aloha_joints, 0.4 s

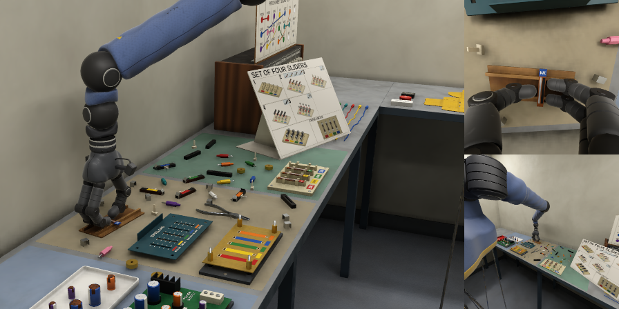R joints 79 24 -113 52 -62 9 70, 951 -309 864, 0 1 -100, 63 78 0, 16, tips 0 -21 159, 15 18 160, -15 18 160. Torso joints 925. Base. Camera 902 998 1465, -18 -93 -32, -98 18 2
[1.382, 0.425, -1.970, 0.899, -1.084, 0.150, 1.224, 0.11, 0.000, -0.021, 0.159, 0.015, 0.018, 0.160, -0.015, 0.018, 0.160, 0.925, 0.000, 0.000, 0.000]

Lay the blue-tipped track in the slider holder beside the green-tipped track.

[1.382, 0.424, -1.970, 0.898, -1.085, 0.150, 1.225, 0.05, 0.000, -0.016, 0.158, 0.015, 0.013, 0.160, -0.015, 0.013, 0.160, 0.925, 0.000, 0.000, 0.000]
